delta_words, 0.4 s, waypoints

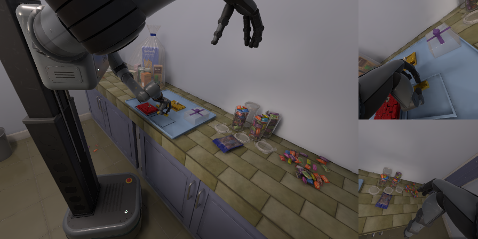R 169 53 548, 1 100 0, 98 -1 18, 96, tips 17 -11 123, 29 104 124, 6 105 125, -18 105 121. L -50 533 894, -2 100 1, -51 0 -86, 4, tips 17 -30 108, 25 -57 109, 6 -44 64, -13 -42 58. Base. Camera 1345, 4 54 84, 100 -8 0

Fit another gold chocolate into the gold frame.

R up 1 tipaway 0t500500501i500500500m500499500r500500500 L right 24 up 35 away 48 tipaway 0 close 4t501493496i499507496m500499499r500500500 B500500501
